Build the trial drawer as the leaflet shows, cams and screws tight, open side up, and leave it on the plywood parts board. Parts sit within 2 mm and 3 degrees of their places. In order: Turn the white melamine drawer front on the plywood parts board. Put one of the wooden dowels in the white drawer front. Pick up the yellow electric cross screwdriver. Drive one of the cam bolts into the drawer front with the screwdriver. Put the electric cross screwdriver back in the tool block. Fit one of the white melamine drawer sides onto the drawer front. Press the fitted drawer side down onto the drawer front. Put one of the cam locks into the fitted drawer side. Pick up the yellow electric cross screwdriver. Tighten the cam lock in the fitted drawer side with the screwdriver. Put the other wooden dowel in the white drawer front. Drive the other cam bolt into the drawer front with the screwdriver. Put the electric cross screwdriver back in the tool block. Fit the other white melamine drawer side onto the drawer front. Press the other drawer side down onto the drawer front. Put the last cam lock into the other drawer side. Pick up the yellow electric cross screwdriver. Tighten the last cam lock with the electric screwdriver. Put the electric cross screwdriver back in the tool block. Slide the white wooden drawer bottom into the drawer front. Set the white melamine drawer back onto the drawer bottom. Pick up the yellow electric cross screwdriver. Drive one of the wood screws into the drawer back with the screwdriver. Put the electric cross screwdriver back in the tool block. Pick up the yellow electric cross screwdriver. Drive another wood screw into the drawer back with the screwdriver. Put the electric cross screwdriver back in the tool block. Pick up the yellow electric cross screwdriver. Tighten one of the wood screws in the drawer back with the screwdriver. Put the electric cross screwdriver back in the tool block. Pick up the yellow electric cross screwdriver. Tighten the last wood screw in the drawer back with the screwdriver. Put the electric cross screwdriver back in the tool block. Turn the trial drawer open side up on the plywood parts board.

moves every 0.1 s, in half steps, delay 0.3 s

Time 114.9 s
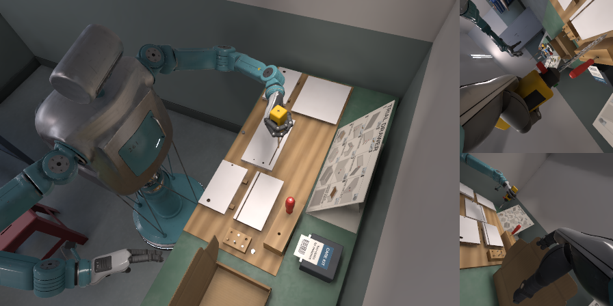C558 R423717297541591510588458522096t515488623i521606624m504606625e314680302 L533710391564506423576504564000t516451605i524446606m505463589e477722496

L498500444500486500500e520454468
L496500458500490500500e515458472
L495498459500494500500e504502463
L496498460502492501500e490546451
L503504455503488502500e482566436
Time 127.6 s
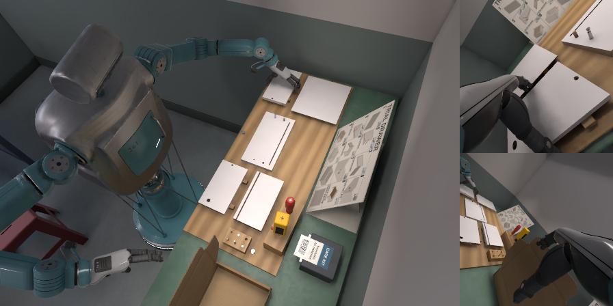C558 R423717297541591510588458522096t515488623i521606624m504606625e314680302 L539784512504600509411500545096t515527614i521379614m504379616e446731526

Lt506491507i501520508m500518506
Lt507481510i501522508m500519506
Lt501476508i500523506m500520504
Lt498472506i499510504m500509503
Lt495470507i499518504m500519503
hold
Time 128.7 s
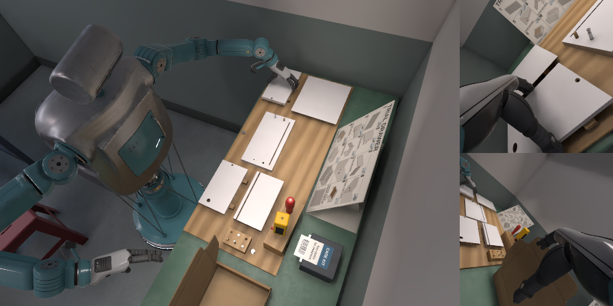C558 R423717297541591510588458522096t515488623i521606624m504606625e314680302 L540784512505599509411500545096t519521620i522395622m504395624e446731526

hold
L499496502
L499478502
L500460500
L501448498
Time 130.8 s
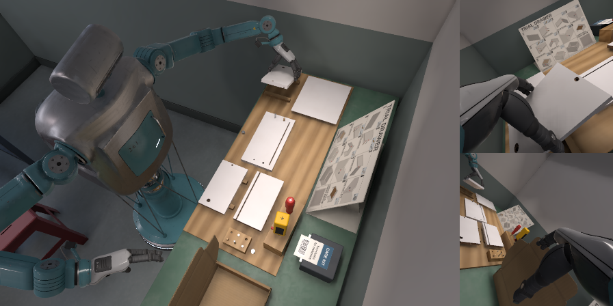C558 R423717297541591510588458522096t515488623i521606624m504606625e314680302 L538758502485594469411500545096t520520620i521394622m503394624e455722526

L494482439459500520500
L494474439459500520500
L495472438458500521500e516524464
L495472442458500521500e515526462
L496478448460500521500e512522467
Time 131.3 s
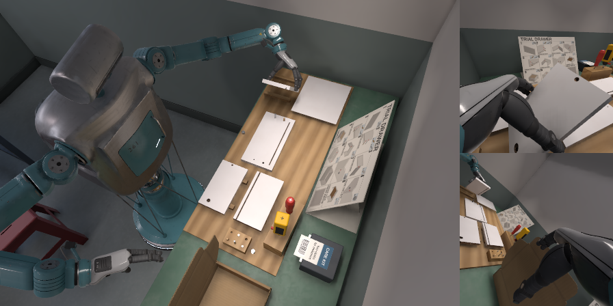C558 R423717297541591510588458522096t515488623i521606624m504606625e314680302 L536754484468571437411500545096t519520620i521394622m503394624e461727518

L496482458460500521500e509516474
L496492468459500520500e509514477
L497506476463500518500e512512477
L499526484472500515500
L500532490484500508500
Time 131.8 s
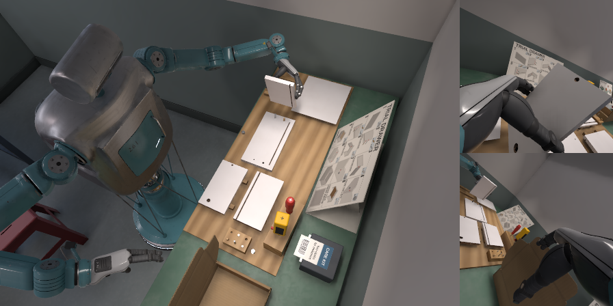C558 R423717297541591510588458522096t515488623i521606624m504606625e314680302 L535747469458536417411500546096t519520620i521394622m503394624e464733509

L499520494
hold
hold
L499504502499500502500
L499510504498500503500
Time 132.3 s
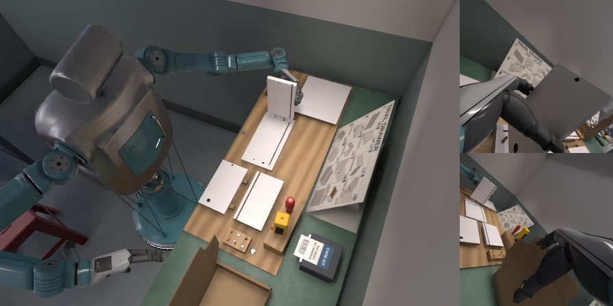C558 R423717297541591510588458522096t515488623i521606624m504606625e314680302 L534750465455512411411501545096t519520620i521394622m503394624e467735503

L499510504
L499508502
L500506500
L501508498
L500510500
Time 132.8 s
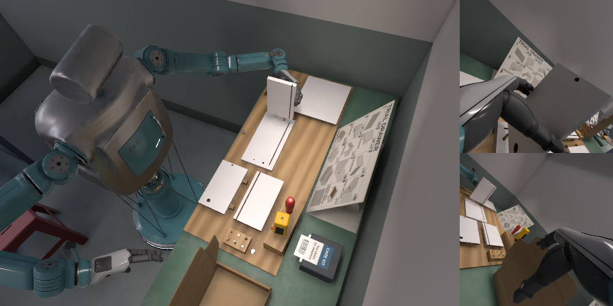C558 R423717297541591510588458522096t515488623i521606624m504606625e314680302 L534752465455511411411500545096t519520620i521394622m503394624e467734502

L500512500
L500510500
L500510500
hold
hold
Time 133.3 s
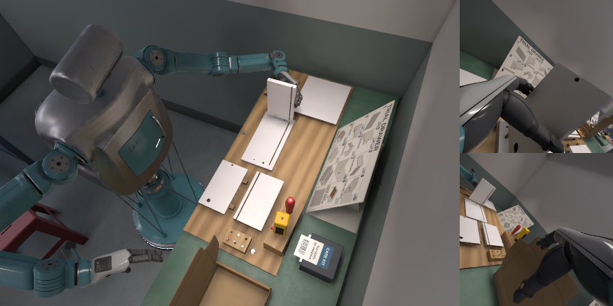C558 R423717297541591510588458522096t515488623i521606624m504606625e314680302 L534755465455511411411500545096t519520620i521394622m503394624e469733501

L498500499500500500500
hold
hold
L499508502
L499514502499498502500
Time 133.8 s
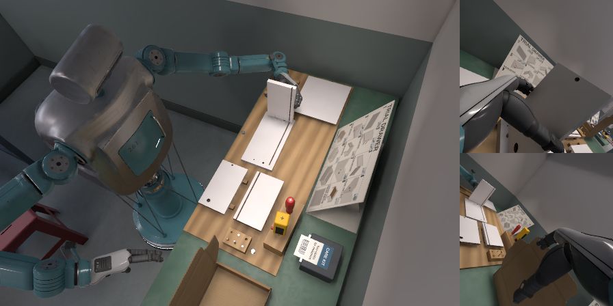C558 R423717297541591510588458522096t515488623i521606624m504606625e314680302 L534756465455511411411501545096t519520620i521394622m503394624e470733500

L499516502
L499520502
L500522500
L498520499e530468479
L497518500e520476485
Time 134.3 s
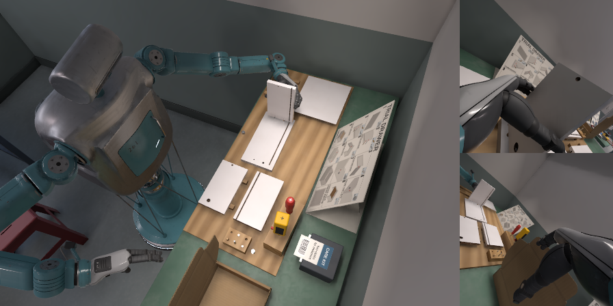C558 R423717297541591510588458522096t515488623i521606624m504606625e314680302 L534757465456510411410501544096t521520620i522394622m504394624e471732499

L497516500503500502500e507492493
Le501502498
hold
Lt496480505i498515503m499515501
L502510501t499494502i499505501m500505501e480524510
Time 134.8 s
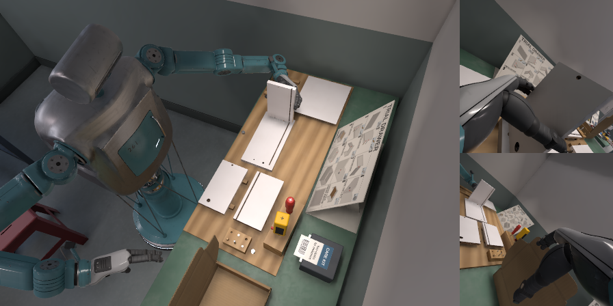C558 R423717297541591510588458522096t515488623i521606624m504606625e314680302 L534758465456510411411502545096t524519620i523394622m505394624e476726496

L499502502t500501500i500499500m500499500e465542522
L499500502t499501499i500499499m500499499e472532519
Lt499502499i500499499m499499499e487512508
L500502500t500503498i500499499m499499499
Lt499506496i499494496m499494496
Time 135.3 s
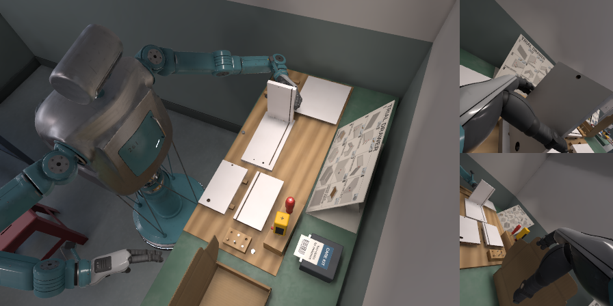C558 R423717297541591510588458522096t515488623i521606624m504606625e314680302 L534758465455511411411501545096t525520620i523392621m506392624e472730498

Lt496509494i498483489m499486491
Lt494508494i498483489
Lt493504497i499490494
Lt495501498i499499499
Lt497499500i500503503
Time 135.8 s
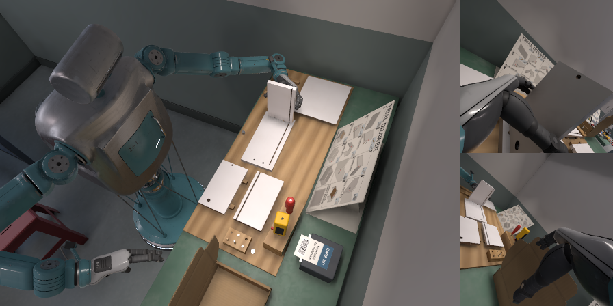C558 R423717297541591510588458522096t515488623i521606624m504606625e314680302 L534759465456510411411500545096t523526616i523385617m505385619e471732499

hold
L500496500501500498500t499499500
L502476504511500495500
L503456510520500490500
L503444510524500487500
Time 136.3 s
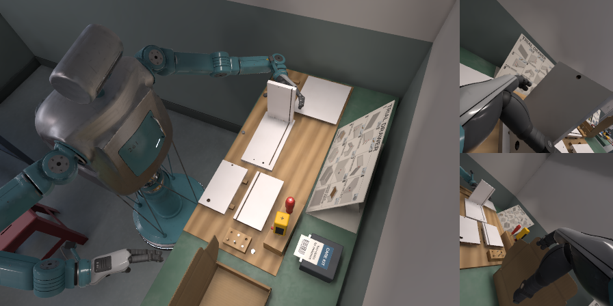C558 R423717297541591510588458522096t515488623i521606624m504606625e314680302 L534758465456510411410500545096t516530613i521376612m504377614e471732499

L506438509529500487500
L507430507537500482500e479436578
L502428504542500479500e481398595
L497436500542500479500e483380582
L498454499536500481500e490398552
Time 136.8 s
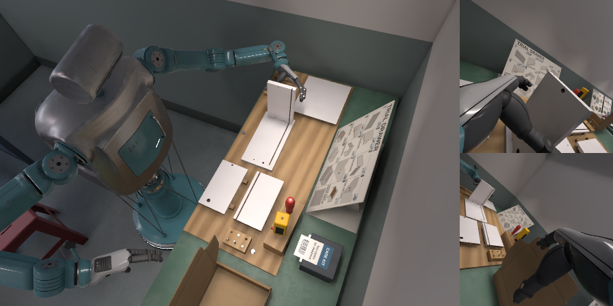C558 R423717297541591510588458522096t515488623i521606624m504606625e314680302 L535748467457530415411500545096t515530613i521377613m504377614e464732509

L500474500523498489500e492432529
L502486501512498494500e495462514
L502488501509500494500e499468509
L500488500509500494500e500468507
L500486500508500496500e498470506
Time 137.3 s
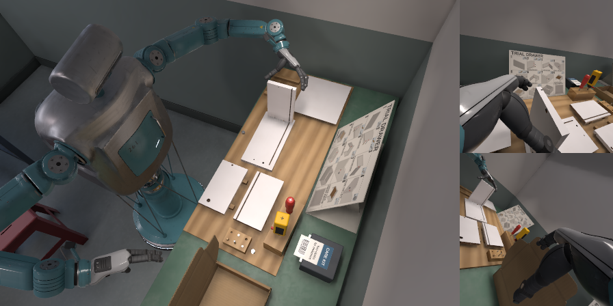C558 R423717297541591510588458522096t515488623i521606624m504606625e314680302 L535735468465563431411499545096t515530613i521377613m504377614e461708526

L500488500508500496500e502470504
L501488498509500494500e499470504
L500488497511500495500e498468506
L499492502510498497500e498472506
L499496504e498484503
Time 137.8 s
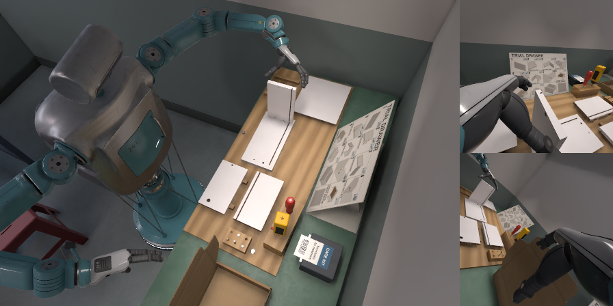C558 R423717297541591510588458522096t515488623i521606624m504606625e314680302 L536732468468570436411500545096t515530613i521377613m504377614e461699528

L500500503501500498500
hold
hold
hold
L501496496500502497500
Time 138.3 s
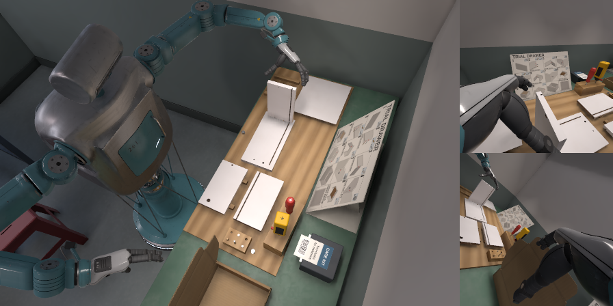C558 R423717297541591510588458522096t515488623i521606624m504606625e314680302 L536730468470574440410500544096t515530613i521377613m504377614e460694529

L506488485494502491500
L513476472490504483500
L519462460484506474500
L524450449480504466500
L527438441476502458500
L531428439474500454500
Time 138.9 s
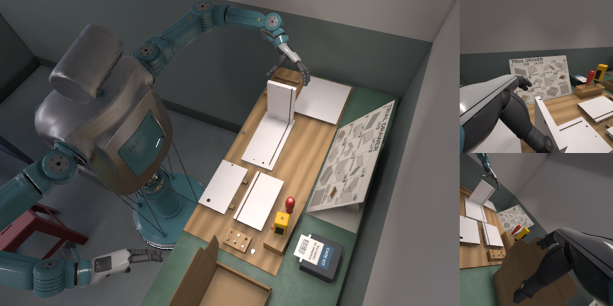C558 R423717297541591510588458522096t515488623i521606624m504606625e314680302 L537728465474574438411507546096t515530613i521377613m504377614e461694528

L535418441472494450500
L538414446472486450500
L540414455472476453500
L542420466476468458500
L544432480481462464500
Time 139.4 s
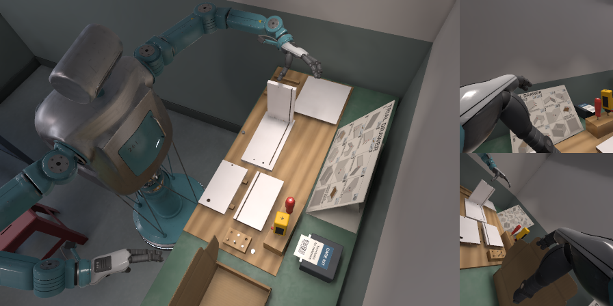C558 R423717297541591510588458522096t515488623i521606624m504606625e314680302 L546710450501564423423550541096t515530613i521377613m504376614e463695526

L545450493489458475500
L540476502497456488500
L535500510506456502500e509526487
L522526513515460513500e505530489
L507554515525468523500e501530491
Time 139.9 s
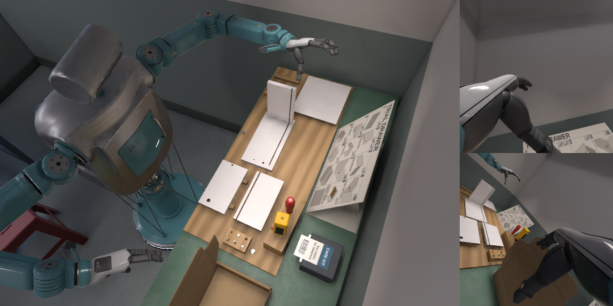C558 R423717297541591510588458522096t515488623i521606624m504606625e314680302 L559690442543542420439579509096t515530613i521377613m504376614e466700523

L498556530533472529500e497520498
L487556545540478533500e495510504
L472554546543488536500e493506507
L457554540543498536500e493502507
L445552532540508536500e493502507
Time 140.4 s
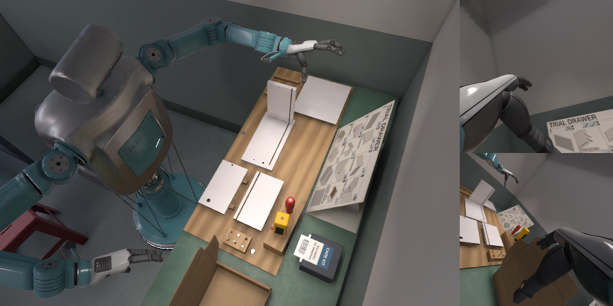C558 R423717297541591510588458522096t515488623i521606624m504606625e314680302 L564699448559560447428570499096t515530613i522377613m504376614e467707521

L438546525539514535500e494502505
L436540521537518531500e495502504
L438532517532522528500e495502504
L445524515525522523500e499500502
L457516511519518518500e499502502
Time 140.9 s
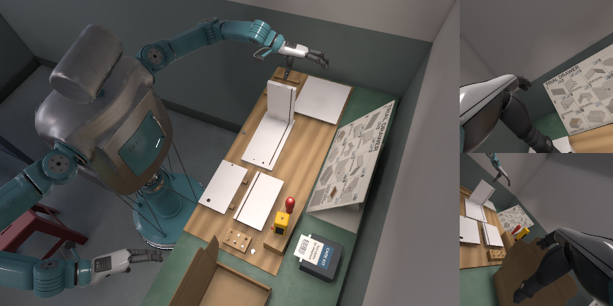C558 R423717297541591510588458522096t515488623i521606624m504606625e314680302 L551714458535590476411540521096t515530613i522377613m504376614e465708523

L467510508515514513500e500502500
L479506505509508509500e500502500
L490504503504504505500e500502500
hold
L500500500500500500500
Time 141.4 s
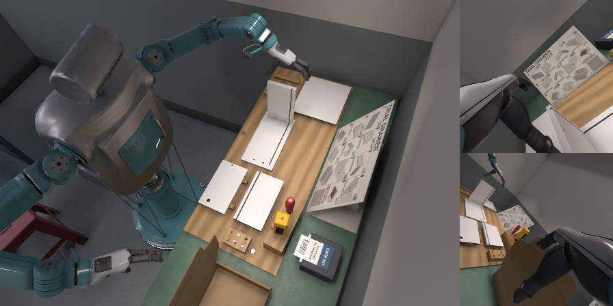C558 R423717297541591510588458522096t515488623i521606624m504606625e314680302 L537720463514599492411516543096t515530613i522377613m504376614e464708524

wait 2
Lt509495504i500498499m500499500
Lt539471507i502492495m500494500
Lt561439497i503490493m500486498
Lt557411477i504487490m500475491
Lt521401460i503488490m500478489
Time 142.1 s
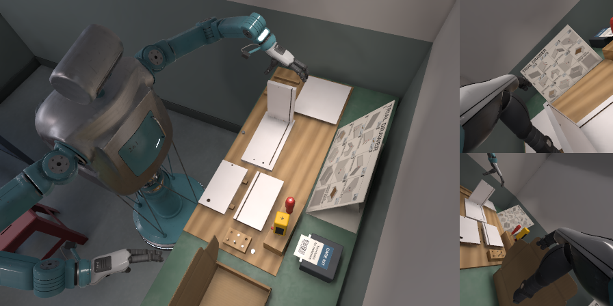C558 R423717297541591510588458522096t515488623i521606624m504606625e314680302 L536720463512599494412514545096t517529613i522377613m504376614e463708524

Lt485419461i502490491m500486491
Lt482456475
Lt486486494i499504504m500502502
Lt492506507i493529522m499530520
Lt486522515i491562530m500582516
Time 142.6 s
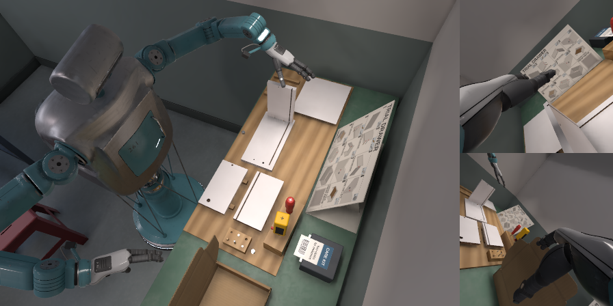C558 R423717297541591510588458522096t515488623i521606624m504606625e314681302 L536720463512599494412514545048t580417582i526359600m504349604e463708524

Lt475535513i493583521m501599483
Lt465543500i498571505m503577454
Lt470535493i501542496m502534455
Lt481520493i501515497
Lt490510496m500501493
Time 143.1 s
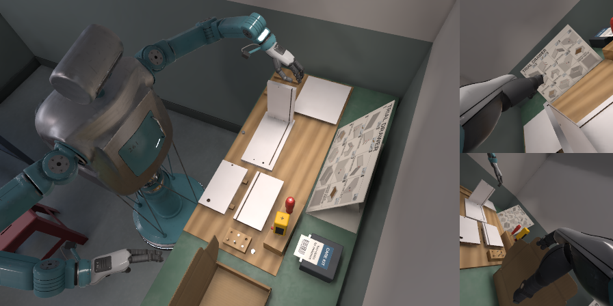C558 R423717297541591510588458522096t515488623i521606624m504606625e314681302 L536720463512599494412514545000t553420589i517412628m504423620e463708524

Li499500500
L501514498t497502499i500502499
L503534500t499501498
L503540500
L502530501i500501500
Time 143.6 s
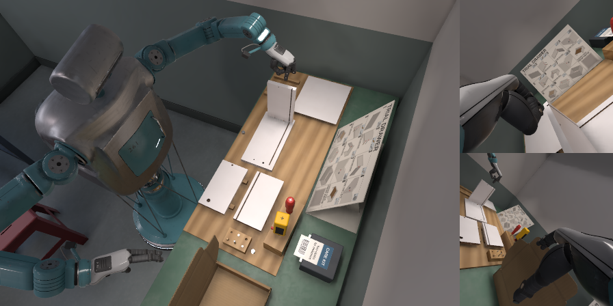C558 R423717297541591510588458522096t515488623i521606624m504606625e314681302 L536720463512599494412514545000t522455582i517451625m506456575e463708524

L500524500i500502500
L500524500i500501500
L500524500i500499500
L499530502
L500536500
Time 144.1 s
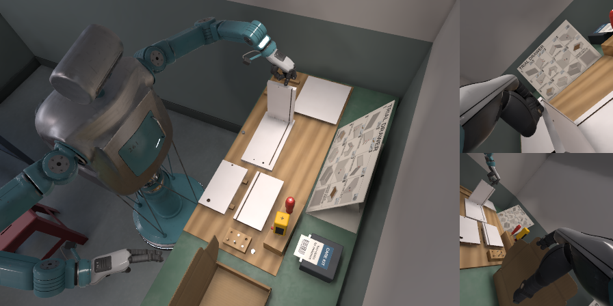C558 R423717297541591510588458522096t515488623i521606624m504606625e314681302 L536728463512599494412514545000t521456580i517453624m506456575e461709526

L500538500
L500538500i499494502
L500538500
hold
Li499496501
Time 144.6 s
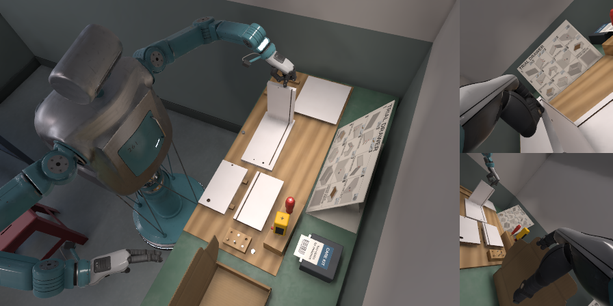C558 R422717297541590510588457522096t515488623i521606624m504606625e314680302 L536730463514599493412516544000t521457580i518455623m506456575e460709527

hold
hold
L499540502i499494502
L499544502i499493502
L500544500
L500544500i499495502
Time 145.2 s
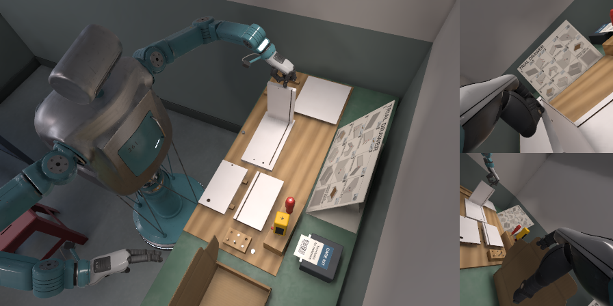C558 R422717297541590510588457522096t515488623i521606624m504606625e314681302 L536730463515599492412517544000t521457580i518455623m506456575e460709527

hold
hold
Li499492502
hold
Li499491502
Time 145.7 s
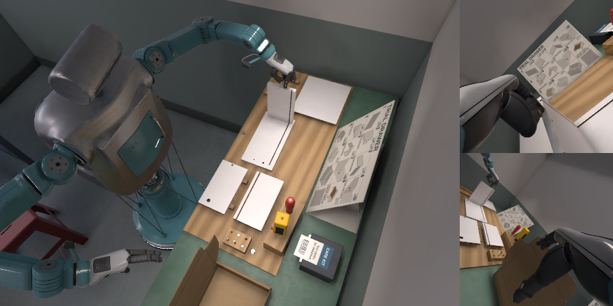C558 R422717297541590510588457522096t515488623i521606624m504606625e314681302 L536731463515599492412517544000t521456580i518455624m506456575e460709527

Li498489503
L500536500i498492503
L500498500i499493503
L500456500
L503424500i499497501
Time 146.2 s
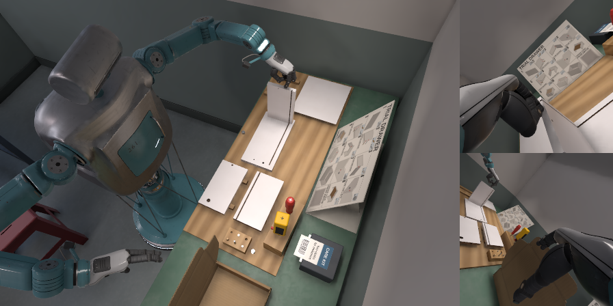C558 R422717297541590510588457522096t515488623i521606624m504606625e314681302 L536731463515599492412517544000t521456580i517452623m506456575e460709527

L497422500i500503499
L497452500i501505499
Li501505498
hold
hold
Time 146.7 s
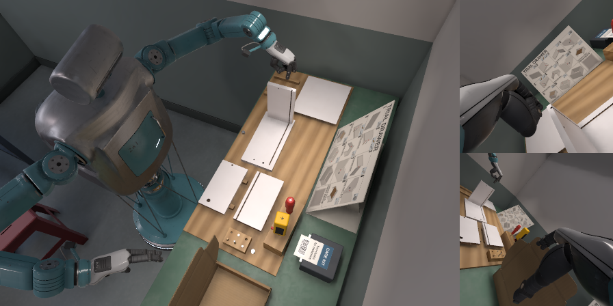C558 R423717297541591510588457522096t515488623i521606624m504606625e314681302 L536717463513599493412514545000t521456580i516448626m506456575e464708523

Li500501500
Lt499499508i499493503
Lt498508529i498474505
Lt495532543i497455502
Lt495551535i499451497
Lt496547517i500466495
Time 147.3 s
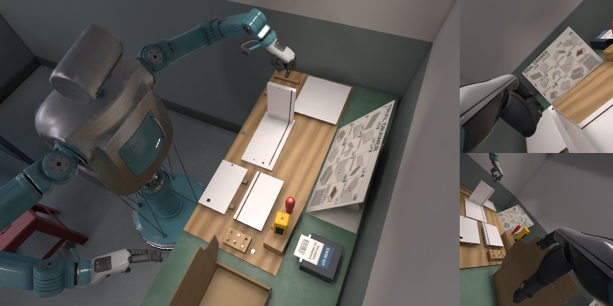C558 R423717297541591510588458522096t515488623i521606624m504606625e314680302 L536717463512599494412514545000t521456584i517449626m506456575e465708522

Lt498531501
hold
hold
Li500499500
Lt500501500
